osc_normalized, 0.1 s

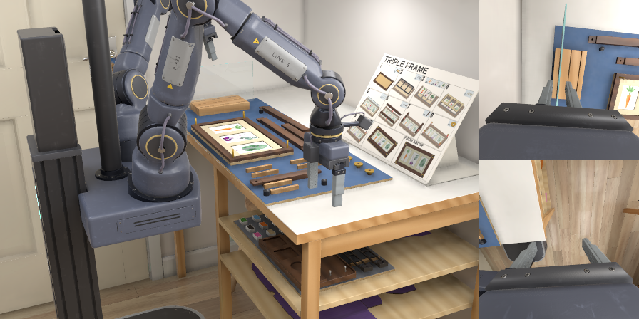R 341 -449 121, 0 0 -100, 0 -100 0, 92. L 486 632 203, 25 0 -97, 0 -100 0, 24. Camera -257 -1450 653, 35 86 -37, 92 -38 -3

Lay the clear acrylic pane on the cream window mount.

[0.000, 0.000, 0.000, 0.000, 0.000, 0.000, -0.67, 0.000, -0.002, -0.043, 0.000, 0.000, 0.000, 0.56]
